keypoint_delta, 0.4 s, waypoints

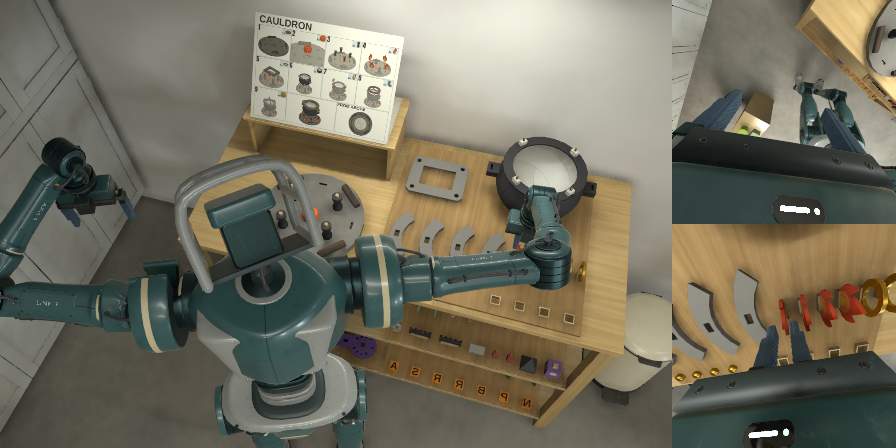R 444 1364 817, 0 100 -1, 96 0 -29, 18. L -553 1066 729, 0 100 0, 99 0 10, 110. Base. Camera 1469, -3 84 55, 100 4 0

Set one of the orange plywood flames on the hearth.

R499535500500500499500500499
